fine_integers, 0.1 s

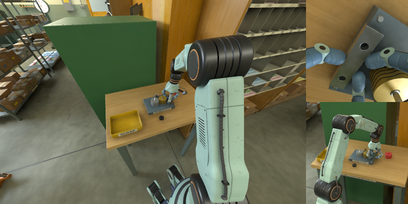R 426 -238 23, 3 9 -100, 28 96 9, 26, tips 0 -25 133, 15 11 131, -15 11 131. Camera 50 163 525, 59 -41 -70, -57 -82 0
42650,-23816,2342,4371,30899,1391,2599,0,-2510,13296,1525,1119,13121,-1532,1120,13107

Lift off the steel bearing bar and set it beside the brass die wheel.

42751,-23660,4241,3706,31050,1277,4298,0,-3410,13396,2725,1719,13221,-2632,1720,13207
